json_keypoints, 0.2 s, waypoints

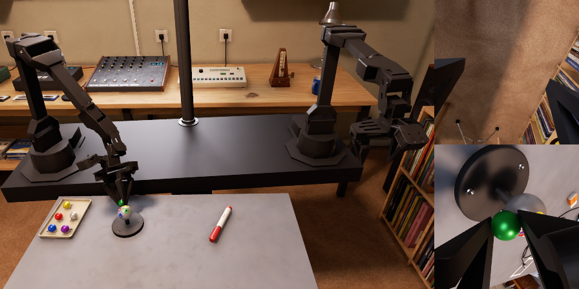R 308 -193 65, 67 16 -72, 33 81 49, 21. L 396 473 233, 1 6 -100, 0 100 6, 66. Camera 977 30 682, -84 7 -54, 8 100 -1
{"right": {"points": [227.6, -212.8, 151.7, 301.4, -209.9, 55.0, 314.8, -177.1, 74.7]}, "left": {"points": [395.0, 465.0, 352.5, 396.4, 515.5, 235.5, 396.1, 429.6, 230.1]}}

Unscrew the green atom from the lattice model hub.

{"right": {"points": [227.4, -212.5, 151.6, 305.6, -210.2, 58.9, 310.4, -176.1, 70.9]}, "left": {"points": [394.8, 464.9, 352.7, 396.1, 515.5, 235.7, 395.8, 429.7, 230.2]}}
